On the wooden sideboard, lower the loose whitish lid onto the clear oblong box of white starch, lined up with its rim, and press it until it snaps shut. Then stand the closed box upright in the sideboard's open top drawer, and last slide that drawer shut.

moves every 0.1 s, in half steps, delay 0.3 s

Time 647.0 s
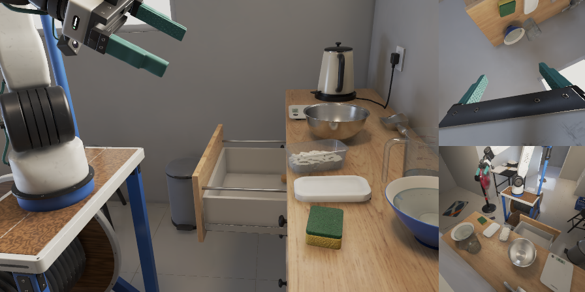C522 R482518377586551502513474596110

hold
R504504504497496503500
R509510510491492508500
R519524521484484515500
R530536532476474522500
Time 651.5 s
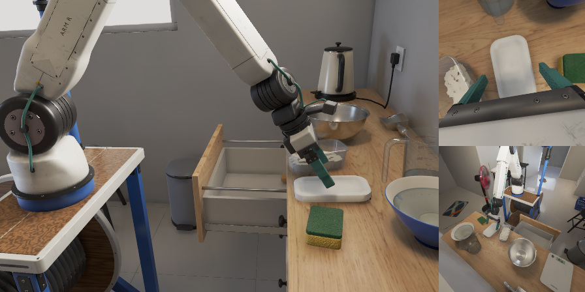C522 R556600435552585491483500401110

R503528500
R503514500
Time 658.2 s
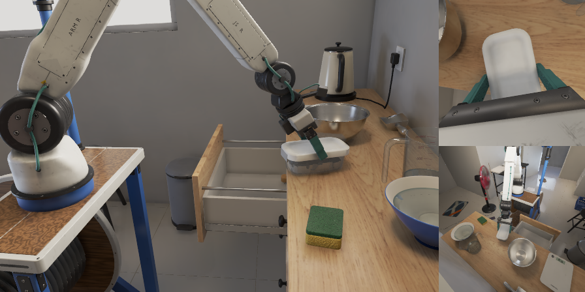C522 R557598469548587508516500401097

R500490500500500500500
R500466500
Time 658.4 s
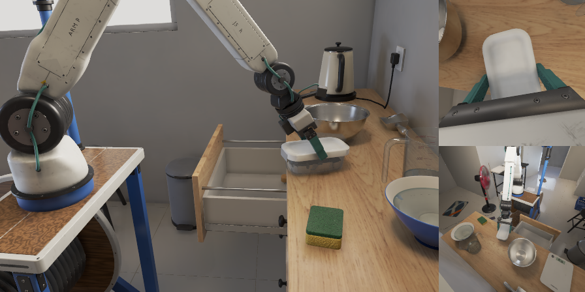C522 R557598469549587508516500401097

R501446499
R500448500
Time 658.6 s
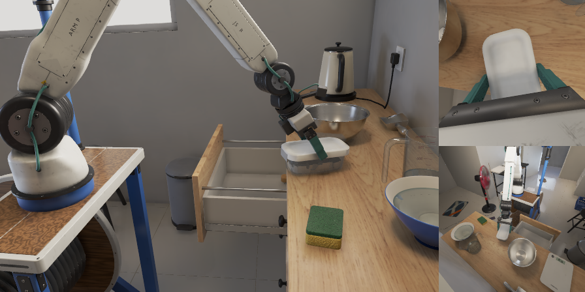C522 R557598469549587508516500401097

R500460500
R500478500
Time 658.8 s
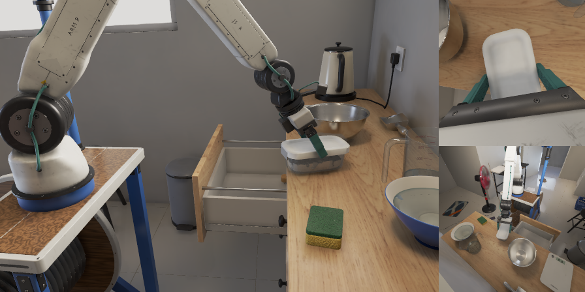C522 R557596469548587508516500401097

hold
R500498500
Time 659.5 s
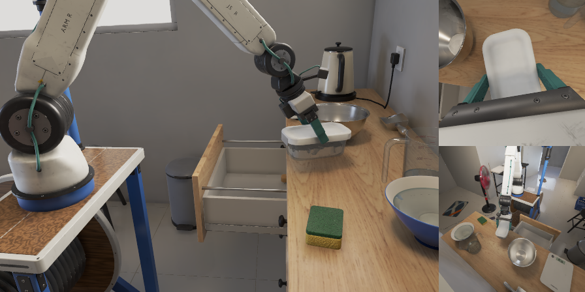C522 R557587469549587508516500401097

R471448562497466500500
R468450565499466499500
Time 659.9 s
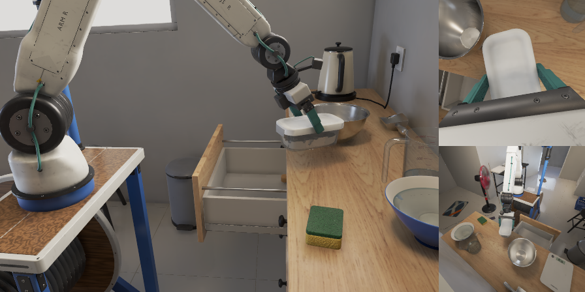C522 R553581476547587514529500404097

R458474582503468500500
R455486587503466500500
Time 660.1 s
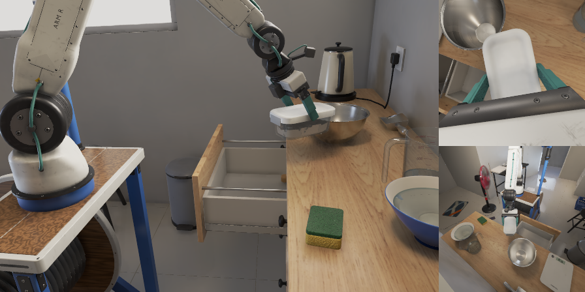C522 R550575483545587519542499409097

R455498587503464500500
R458520582501466499500
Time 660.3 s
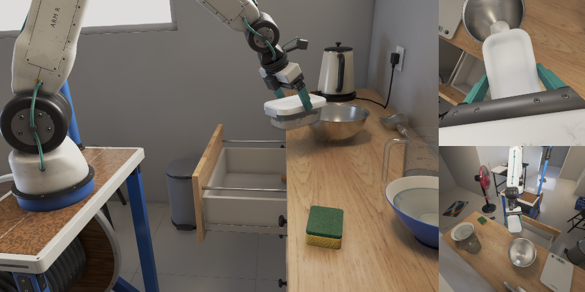C522 R546572491542587526553499415097

R462540573500466500500
R468554560499466501500
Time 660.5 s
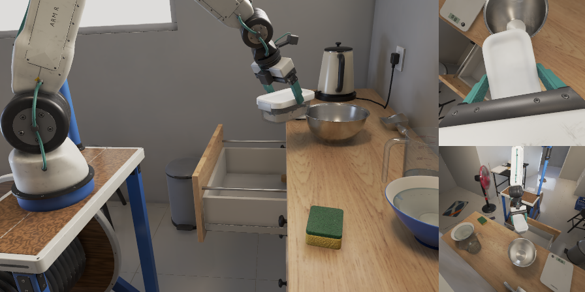C522 R541570501538587532564500423097

R475562547500464500500
R476570541500464500500
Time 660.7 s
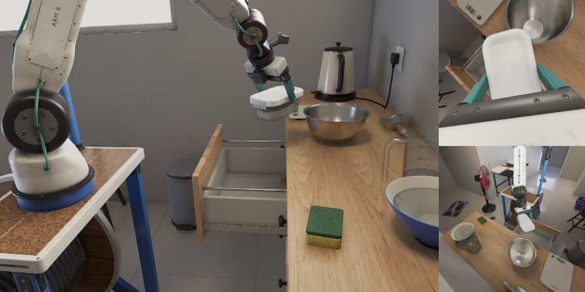C522 R535573512533587538576500435097

R474576540499464501500
R476584539499464501500
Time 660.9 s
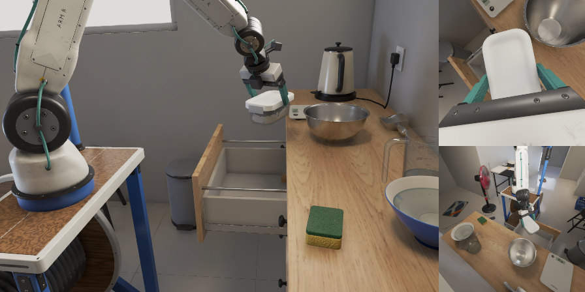C522 R533578517528587540582500442097

R479590536500466500500
R483592529501472499500
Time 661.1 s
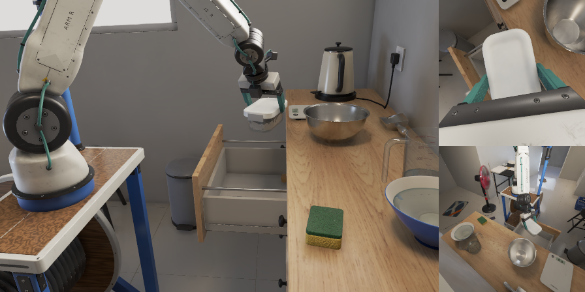C522 R530586522523587544589500454097

R486594521501480499500
R489598515500490500500
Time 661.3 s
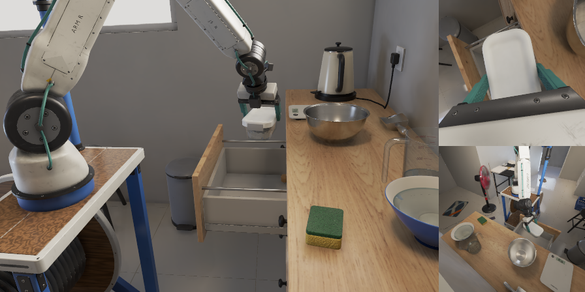C522 R527595526516587546595500467097

R493600510500496500500
R496602504
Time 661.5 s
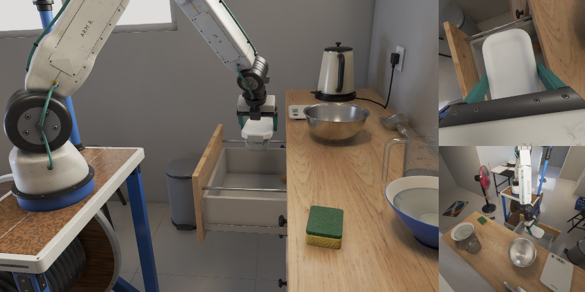C522 R525605530511587548598500478097

R499600501
R500592500
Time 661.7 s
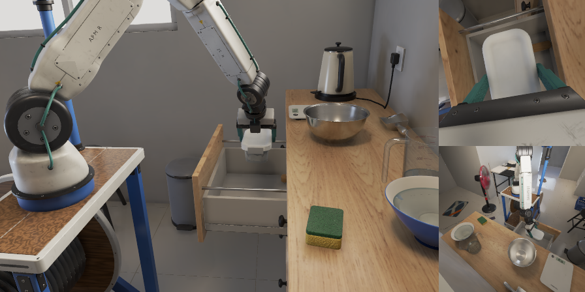C522 R524617532509587549598500483097

R500580497
R500560497
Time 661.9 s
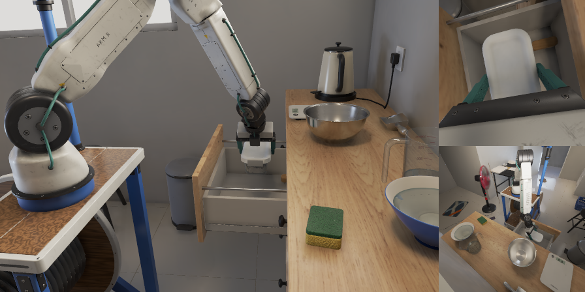C522 R524628532508587549599500483097

R499544499
R500532500
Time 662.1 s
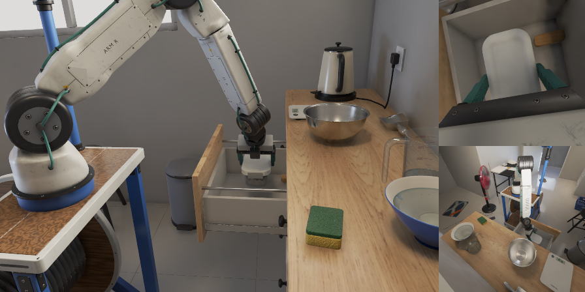C522 R524639533508587549599500483097

R500526500
R500522500
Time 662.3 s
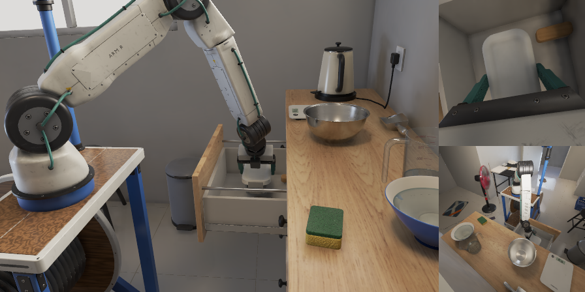C522 R524646532508587549599500483097

R499522499
R499512499
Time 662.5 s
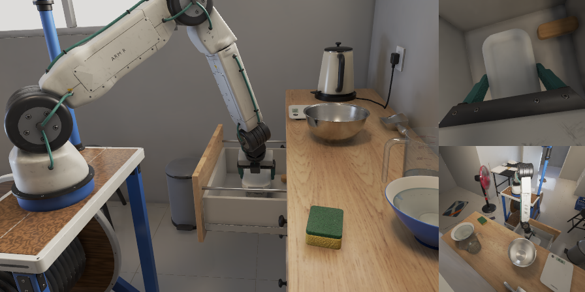C522 R524651532508587549599500483097

hold
hold
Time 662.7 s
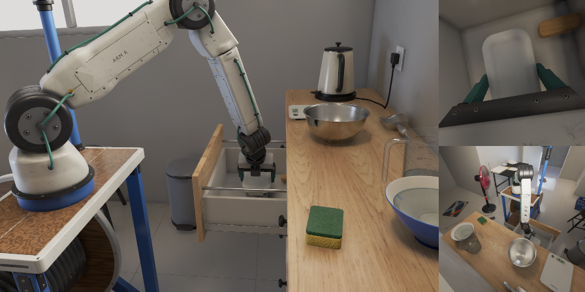C522 R524653532508587549599500483097

R500498500
hold
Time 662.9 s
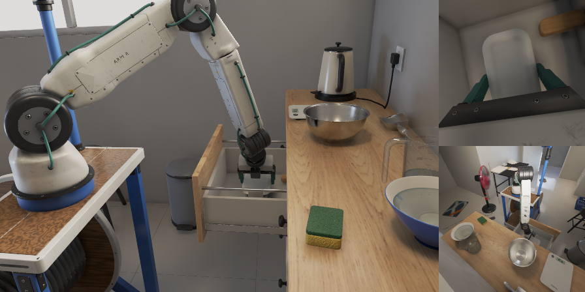C522 R524654532508587549599500483097

hold
hold
R500500500500500500513
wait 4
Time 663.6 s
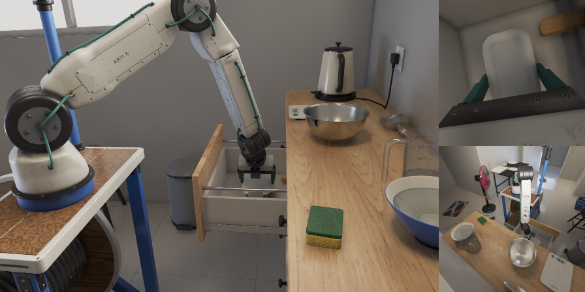C522 R524654532508587549599500483097

hold
R500474500
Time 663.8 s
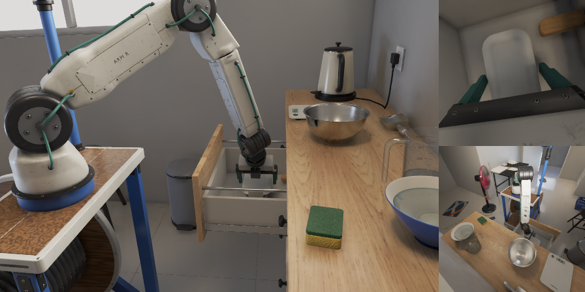C522 R524654532508587549599500483110

R499444501500500500482
R499420501
R500408500500500500460
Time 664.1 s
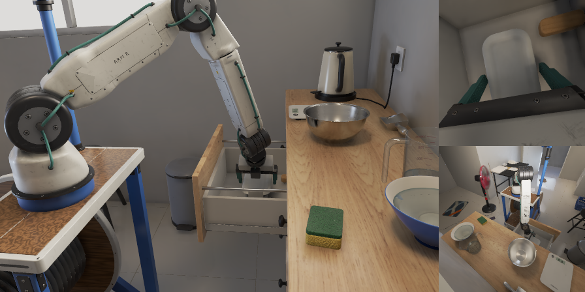C522 R524654532508587549599500483110

R499400499497500500460
R500396497493498498460
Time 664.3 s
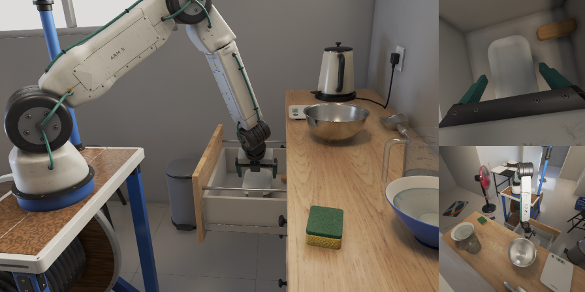C522 R524646532508587549599500483110

R497402497485496492460
R492412497477494486466
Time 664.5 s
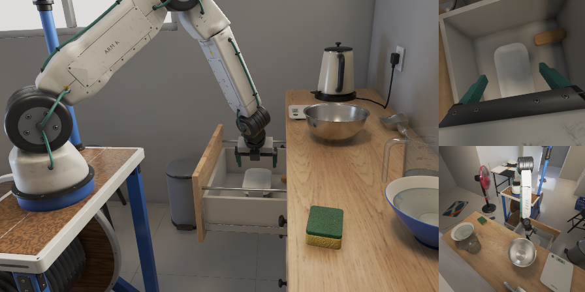C522 R524636532509587548599500483107

R475434499475492485500
R455458501478490485479
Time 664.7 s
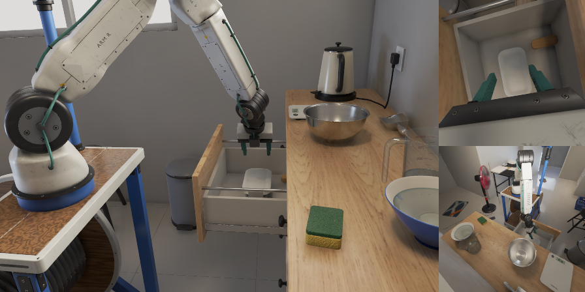C522 R523621532510589543599496485070

R437476506478488485500
R425486507478488488494
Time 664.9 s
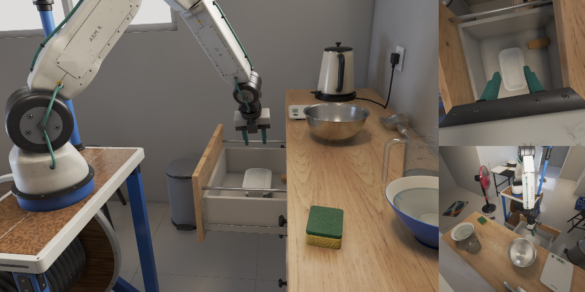C522 R521613532515592535599489488036

R419494507479488489500
R419498507481488491493
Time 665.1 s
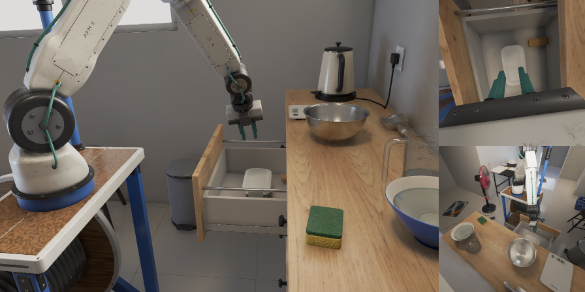C522 R516611532518594530598484492028

R419500507481488491500
R416500506481488491494
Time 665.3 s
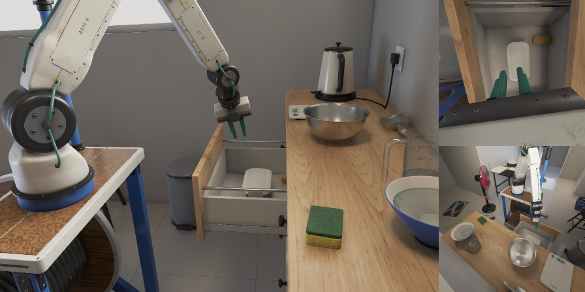C522 R507610533521595523598479498022

R416500506479488489500
R416502506478488485492
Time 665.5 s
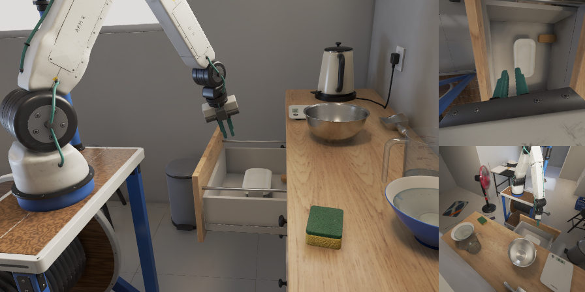C522 R498610534524596517597475505015

R418508508477488481500
R425518507477488478500
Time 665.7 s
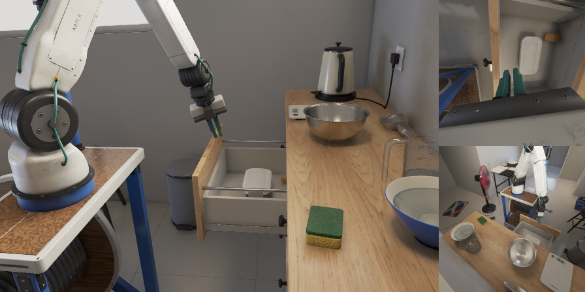C522 R489610535527596511595472511008

R448538502478488476500
R473554500480490475500
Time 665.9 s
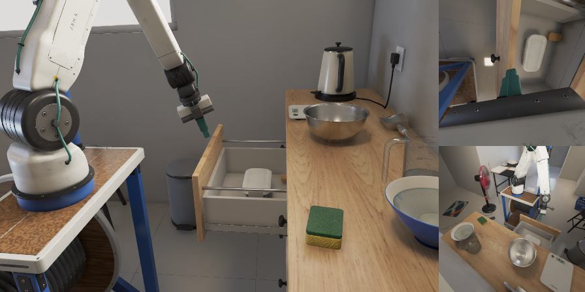C522 R480610535533594504593467519000

R496566498484492477500
R511568498487492480500
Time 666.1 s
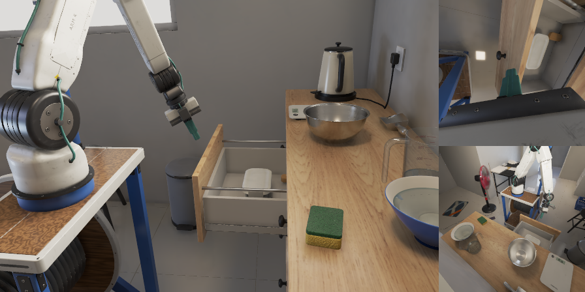C522 R472613536541591498588461526000

R520556495492494488500
R520536495
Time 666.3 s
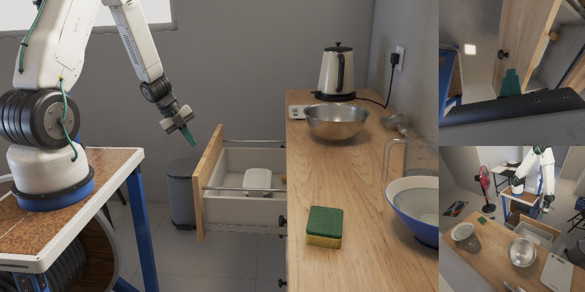C522 R470619536550586493583455532000

R513516496
R504506499
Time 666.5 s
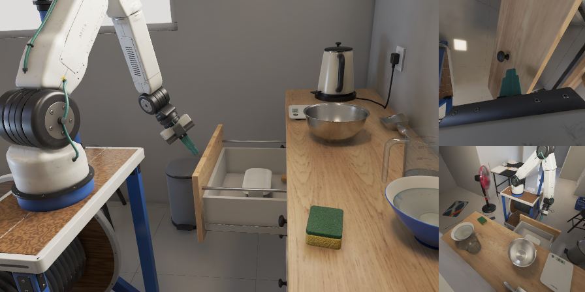C522 R472627536556583490579451537000

R500500500499500499500
hold
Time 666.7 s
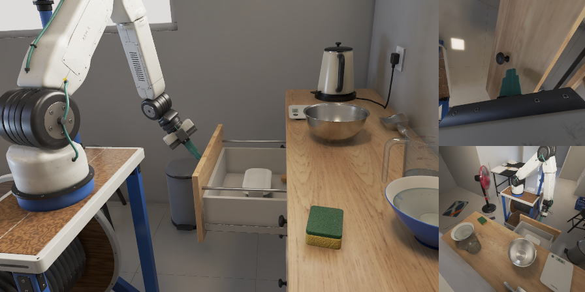C522 R474630535556582491579451537000

hold
R511500498
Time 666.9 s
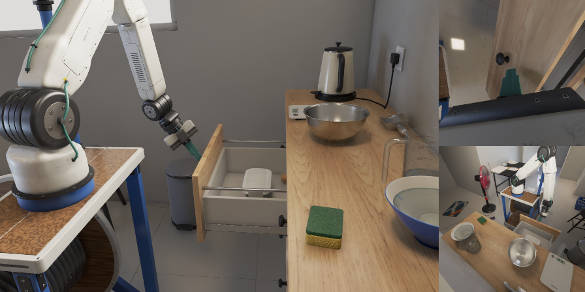C522 R474630535556582491578451537000

R523500495
R528500496
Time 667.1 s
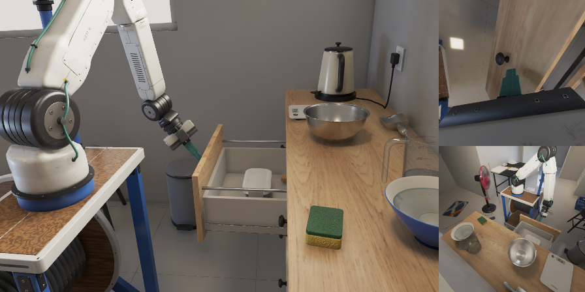C522 R474630535557582490578450538000

R530498497
R538498495
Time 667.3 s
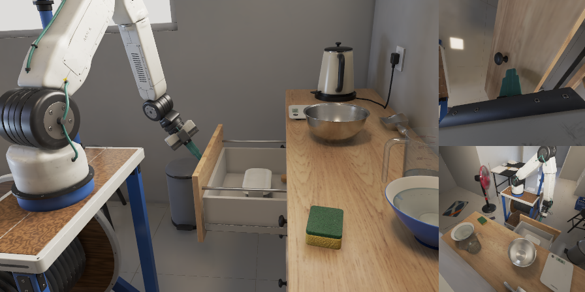C522 R476630535557582490578450538000

R558498490501500499500
R581500488
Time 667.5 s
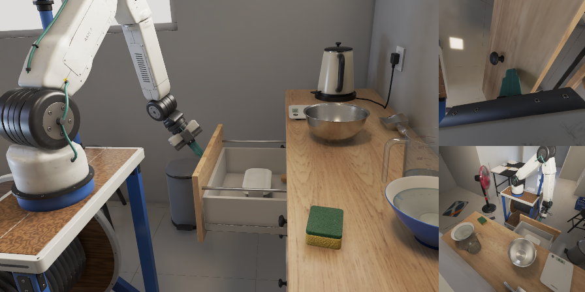C522 R479630534556582490579451538000

R593500485
R597500484
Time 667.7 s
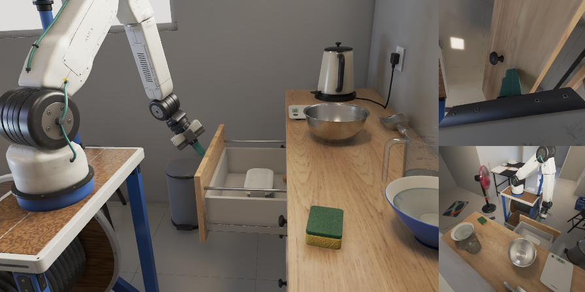C522 R482630534556583490579451538000

R597500484
R597500484
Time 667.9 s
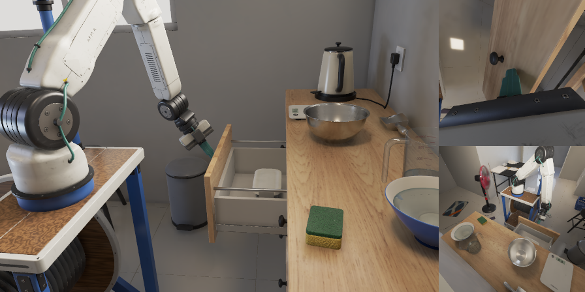C522 R490630532555583491579451537000

R597500484
R597500484
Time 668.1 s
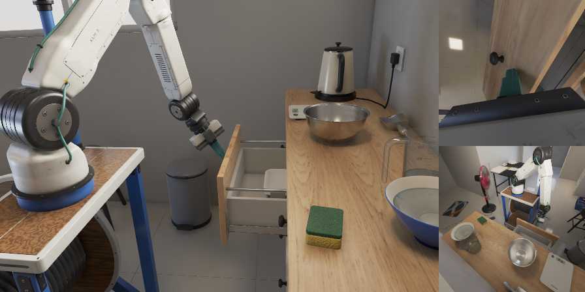C522 R499630531555583491579451537000

R597500484
R597500484
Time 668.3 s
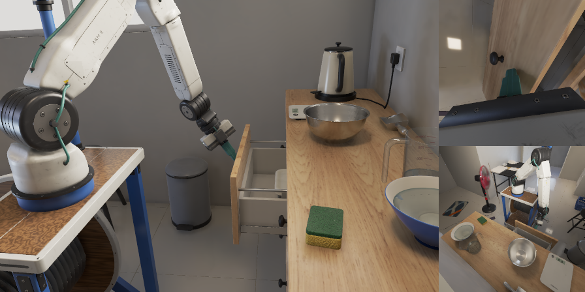C522 R508630529555583491579451538000

R597500484
R593500485
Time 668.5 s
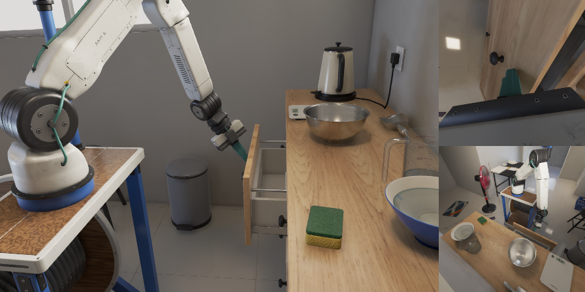C522 R517630528555583491579451537000

R585500487
R573500487
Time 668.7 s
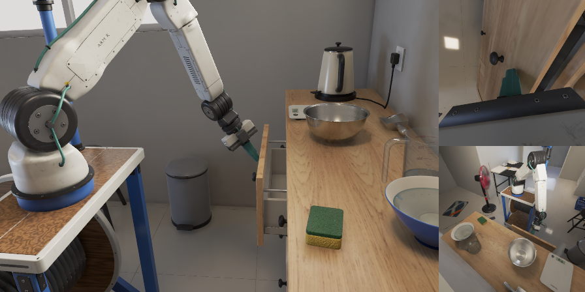C522 R526630526555583491579451537000

R558500490
R547500492
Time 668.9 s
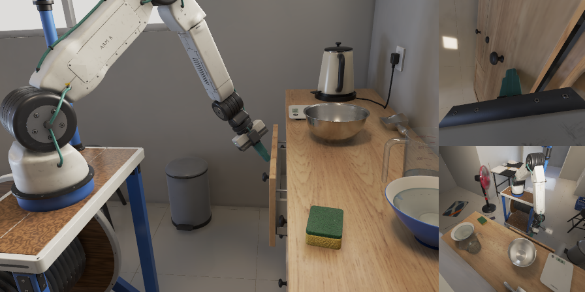C522 R535630525555583491579451537000

R540500493
R533500494
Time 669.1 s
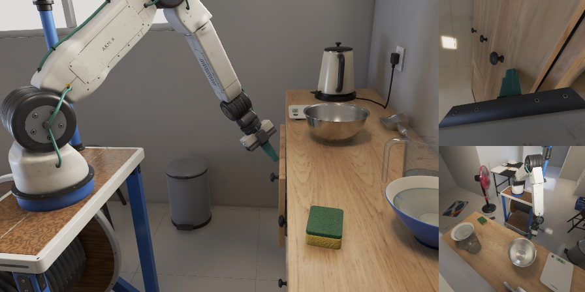C522 R541630524555583491579451537000

R528500496
R526500495
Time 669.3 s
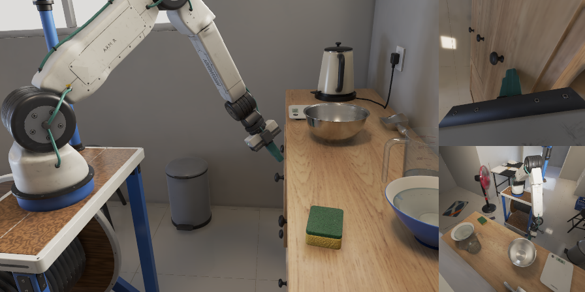C522 R544630523555583491579451537000

R524500497
R524500497
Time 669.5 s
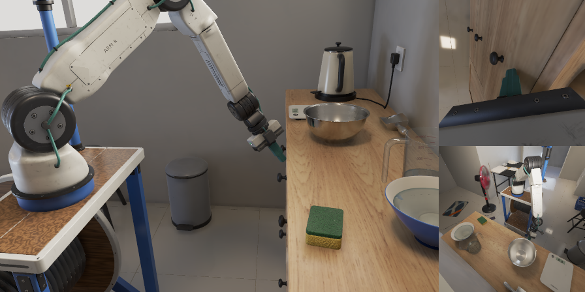C522 R546630523555583491579451537000

R521500497
hold
